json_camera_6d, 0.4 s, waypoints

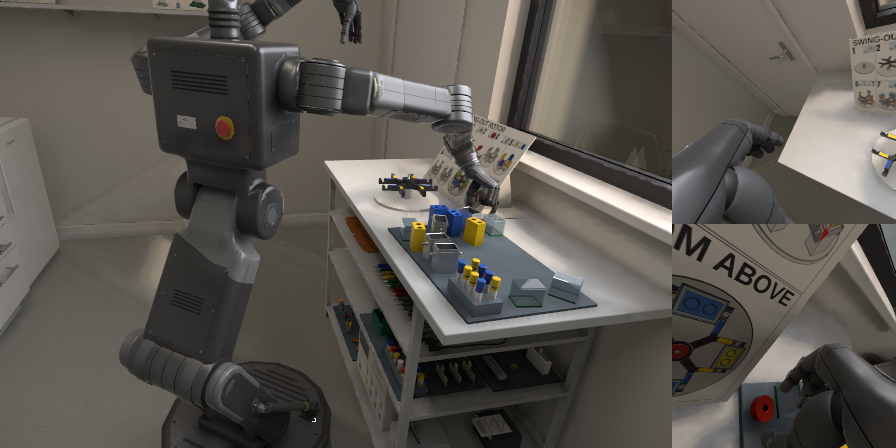R 437 -37 1318, -15 98 16, 92 20 -34, 27, tips 15 18 125, 15 76 126, 7 43 74, -10 40 66, -21 39 59. L 45 -554 1310, -4 91 41, -43 36 -83, 96, tips 15 12 123, 21 -106 124, 4 -106 125, -13 -107 122, -28 -104 102. Base. Camera 1367, 4 -91 -41
{"right": {"position": [0.437, -0.037, 1.318], "rotation": [0.367, -0.098, 0.925, 0.918, 0.197, -0.344], "gripper": 0.027, "thumb": [0.015, 0.018, 0.125], "index": [0.015, 0.076, 0.126], "middle": [0.007, 0.043, 0.074], "ring": [-0.010, 0.040, 0.066], "little": [-0.021, 0.039, 0.059]}, "left": {"position": [0.045, -0.554, 1.310], "rotation": [0.902, 0.206, -0.379, -0.430, 0.355, -0.830], "gripper": 0.096, "thumb": [0.015, 0.012, 0.123], "index": [0.021, -0.106, 0.124], "middle": [0.004, -0.106, 0.125], "ring": [-0.013, -0.107, 0.122], "little": [-0.028, -0.104, 0.102]}, "base": [0.000, 0.000, 0.000]}

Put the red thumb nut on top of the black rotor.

{"right": {"position": [0.437, -0.028, 1.321], "rotation": [0.367, -0.100, 0.925, 0.919, 0.195, -0.344], "gripper": 0.027, "thumb": [0.015, 0.019, 0.125], "index": [0.015, 0.074, 0.126], "middle": [0.007, 0.043, 0.074], "ring": [-0.010, 0.040, 0.065], "little": [-0.021, 0.039, 0.059]}, "left": {"position": [0.045, -0.554, 1.309], "rotation": [0.902, 0.206, -0.379, -0.430, 0.356, -0.830], "gripper": 0.096, "thumb": [0.015, 0.012, 0.123], "index": [0.021, -0.106, 0.124], "middle": [0.004, -0.106, 0.125], "ring": [-0.013, -0.107, 0.122], "little": [-0.028, -0.104, 0.102]}, "base": [0.000, 0.000, 0.000]}
